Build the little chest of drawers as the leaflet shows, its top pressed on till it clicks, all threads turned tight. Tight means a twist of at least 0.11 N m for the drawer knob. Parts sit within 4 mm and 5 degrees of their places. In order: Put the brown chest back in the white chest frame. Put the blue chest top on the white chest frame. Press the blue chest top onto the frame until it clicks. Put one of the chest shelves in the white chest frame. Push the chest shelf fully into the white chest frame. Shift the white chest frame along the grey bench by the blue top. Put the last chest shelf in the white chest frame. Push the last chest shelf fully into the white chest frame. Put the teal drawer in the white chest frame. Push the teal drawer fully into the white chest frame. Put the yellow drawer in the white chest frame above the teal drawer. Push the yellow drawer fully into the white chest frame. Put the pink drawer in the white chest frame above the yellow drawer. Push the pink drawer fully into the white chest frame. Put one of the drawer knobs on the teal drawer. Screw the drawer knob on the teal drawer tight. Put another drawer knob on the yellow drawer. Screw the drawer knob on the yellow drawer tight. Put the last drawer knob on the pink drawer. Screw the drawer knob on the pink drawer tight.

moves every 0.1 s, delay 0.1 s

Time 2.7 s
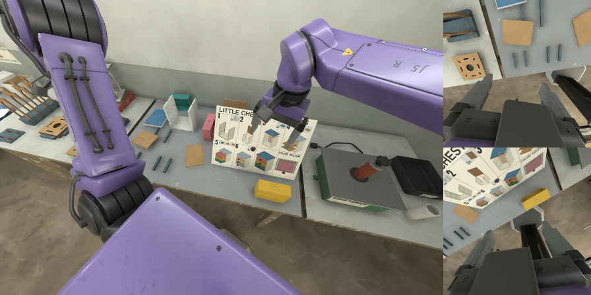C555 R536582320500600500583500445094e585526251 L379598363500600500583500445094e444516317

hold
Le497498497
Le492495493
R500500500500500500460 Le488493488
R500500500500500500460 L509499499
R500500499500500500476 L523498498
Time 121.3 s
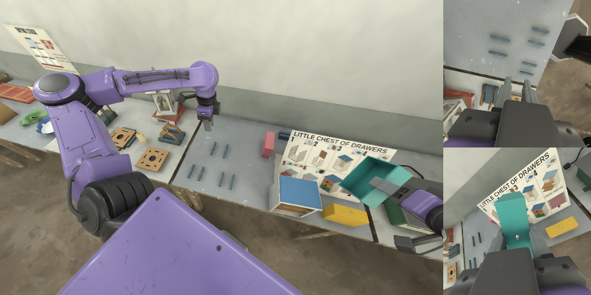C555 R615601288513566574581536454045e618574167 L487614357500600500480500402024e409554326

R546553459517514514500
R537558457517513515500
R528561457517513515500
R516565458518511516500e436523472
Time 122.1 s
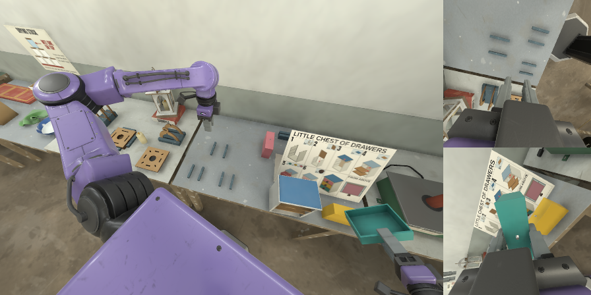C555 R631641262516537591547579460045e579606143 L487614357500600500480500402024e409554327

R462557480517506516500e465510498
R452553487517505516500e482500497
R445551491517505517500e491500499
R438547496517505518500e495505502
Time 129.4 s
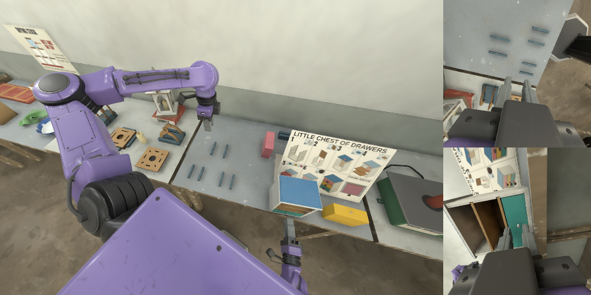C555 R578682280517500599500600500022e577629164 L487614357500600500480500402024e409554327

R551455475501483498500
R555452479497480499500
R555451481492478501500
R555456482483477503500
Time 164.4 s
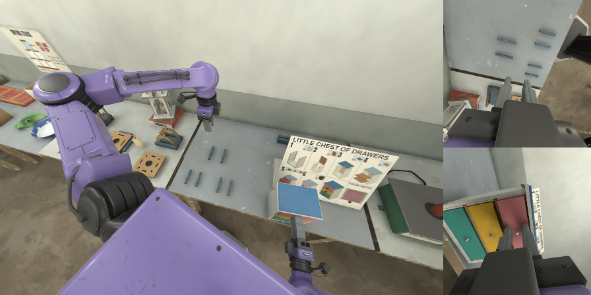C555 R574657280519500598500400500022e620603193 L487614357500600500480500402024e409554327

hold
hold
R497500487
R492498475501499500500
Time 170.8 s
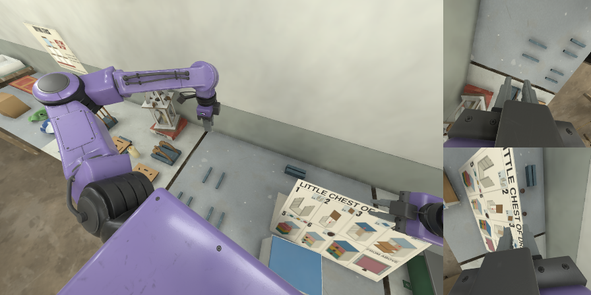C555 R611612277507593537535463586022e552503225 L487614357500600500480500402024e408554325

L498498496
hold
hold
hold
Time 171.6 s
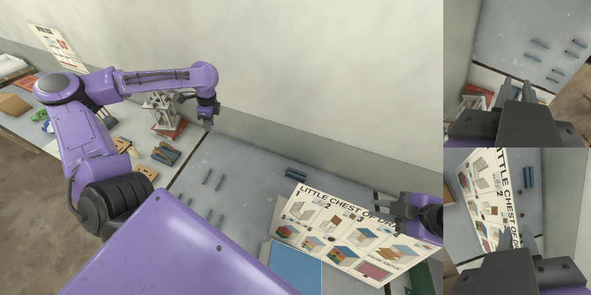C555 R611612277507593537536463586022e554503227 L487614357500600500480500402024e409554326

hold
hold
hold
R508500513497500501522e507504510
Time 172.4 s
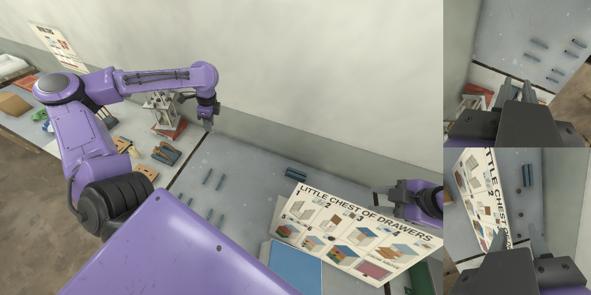C554 R617614286505595530537470588044e559506234 L487614358500600501480501402024e409554327

R531565536484503503500e546552557
R527573526484503503500e543561553
R525577518485503503500e538567547
R524579514487502502500e533572541
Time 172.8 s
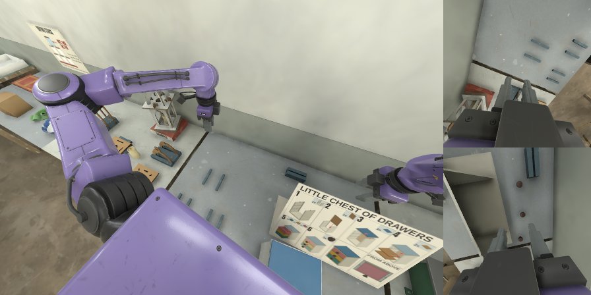C555 R627635297502599511541489591044e573521252 L487614357500600500480500402024e409554326

R523580512490502501500e530573532
R524580511e531574523
R525577510498501500500e530573513
R524565508
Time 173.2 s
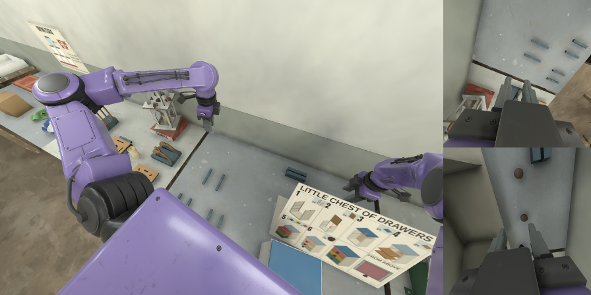C555 R634661301500600500543501590044e584545264 L487614357500600500480500402024e409554326

R521550506
R514530503
hold
R502504501
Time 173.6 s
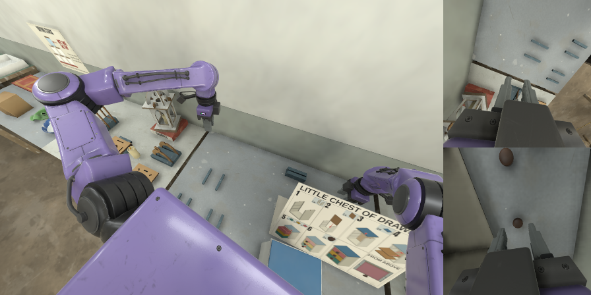C555 R640677303499600499543501590044e591564265 L487614357500600500480500402024e409554327

hold
hold
hold
R501509499
R502519498
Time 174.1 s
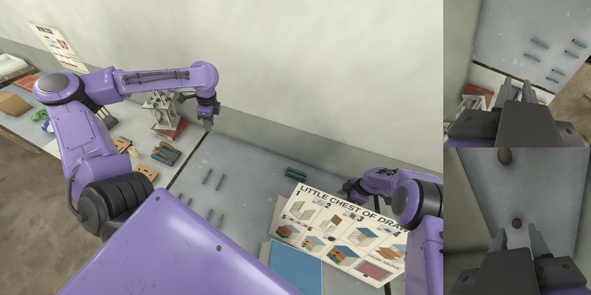C555 R641677304500600500543500590044e592566265 L487614357500600500480500402024e409554327

R503528497
R504530497
R503526498
R501519499
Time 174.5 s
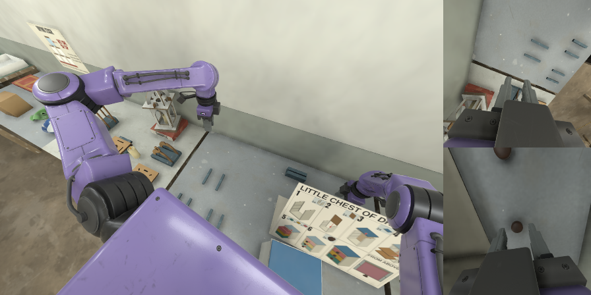C555 R642684303500600500543500590044e594572265 L487614357500600500479500402024e409554327

R500511499
hold
hold
hold
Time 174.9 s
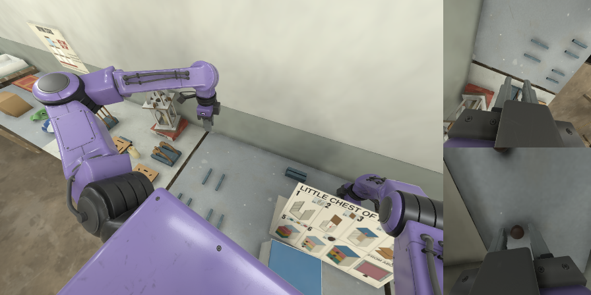C555 R642689303500600500543500590044e595577264 L487614357500600500480500402024e409554327

R500500500500500500475
hold
hold
hold
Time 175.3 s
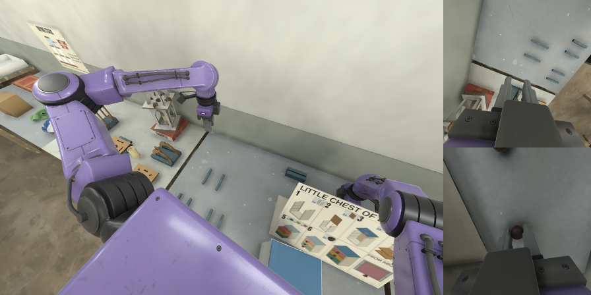C555 R642689303500600500543500590025e595577264 L487614357500600500480500402024e409554327

hold
R500500500500500500494
R500497500
R500487500
R499473500
R496455500e490458506
R492441500
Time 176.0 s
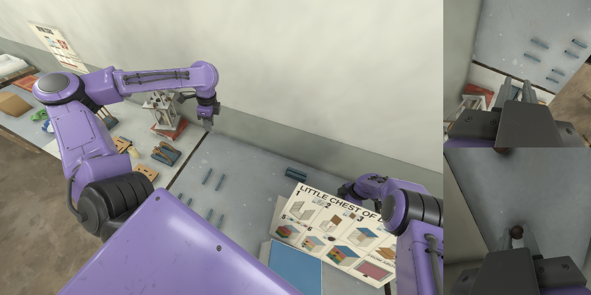C555 R642686303500600500543500590024e594574264 L487614357500600500480500402024e409554327

R488431500
R484427499501501501500
R480427499504505503500
R476428500509510506500e482434481
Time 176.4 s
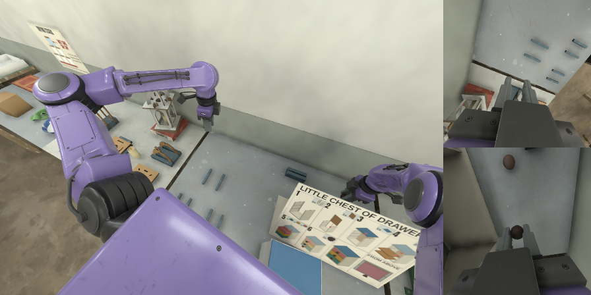C555 R639666303501600501543499590024e589554265 L487614357500600500480500402024e409554327

R471430501517518510500e488432469
R465431503523525514500
R459433502528530519500
R453436502529531522500
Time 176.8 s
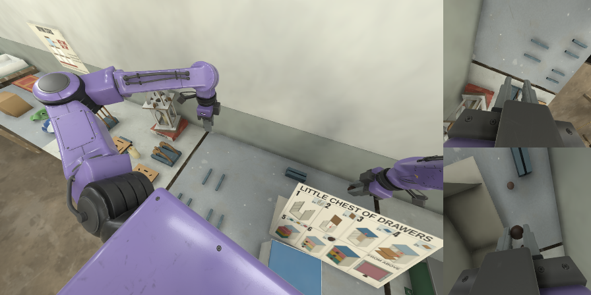C555 R630643303494598517558489581024e584532256 L487614357500600500480500402024e409554326

R448441499529529526500e515451423
R446447497527527527500e518464421
R453458495522522525500e520478428
R462469495517516520500e519490440
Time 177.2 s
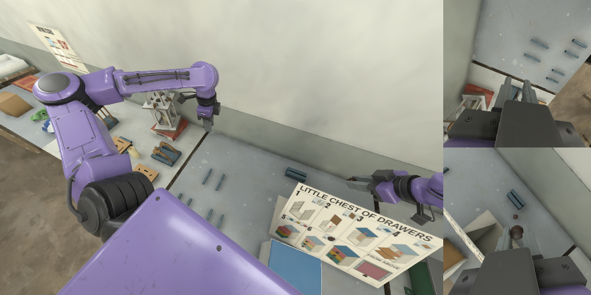C555 R614623303482584552585486552024e588514233 L487614358500600500479500402024e409554327

R477482496510509513500
hold
R497497500
hold
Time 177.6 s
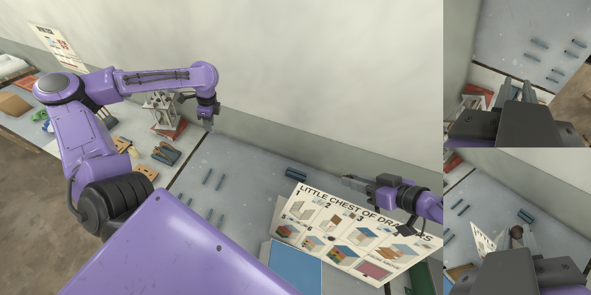C554 R605614302476571566593496537024e592511218 L487614358500600500480500402024e409554327

hold
hold
B500500497
B499500489
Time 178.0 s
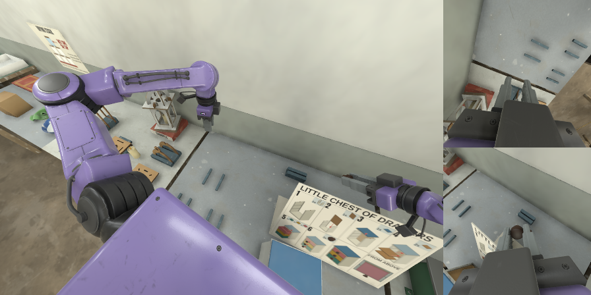C555 R604614302476571566593496537024e592511217 L487614357500600500480500402024e409554327

B498500476
L501500500 B496500463
R501500498 B495500450
L502499499 B494500440
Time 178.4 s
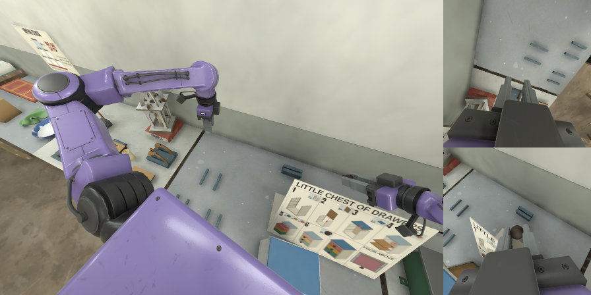C555 R605614301476571566593496537024e593511217 L487614357500600500480500402024e409554326

B494500431
R501500499 B493500425
R501500499 L501500500 B493501420
R501500499500501500500 B492501416
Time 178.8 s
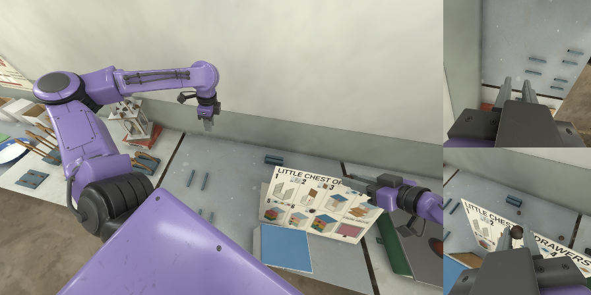C555 R605614301476571566593496537024e592511217 L488614358500600500479500402024e409554327

B492501415
B492501417
B492501421
B493500427
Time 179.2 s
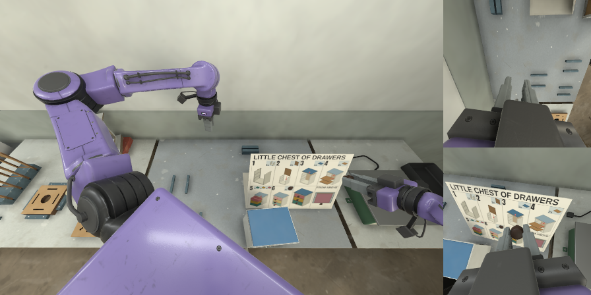C555 R605614301477571567593496537024e592511217 L488614358500600500480500402024e409554327

L499500500 B494500435
B495500444
R499500501 B495500455
L499500500 B497500467
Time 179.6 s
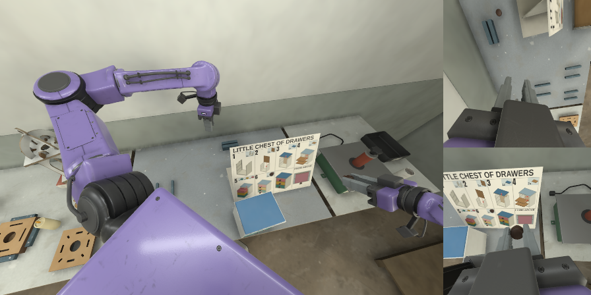C555 R605614301477571567593496537024e592511217 L488614358500600500480500402024e410554327

R498499501 B498500480
R498500501500499500500 L498500500
R498500502 L498501501
hold
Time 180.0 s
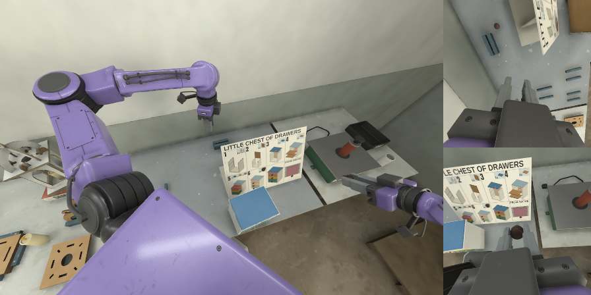C554 R604614301476571567593496537024e592511217 L488614358500600500480500402024e409554327

hold
hold
hold
R489509496499502506500
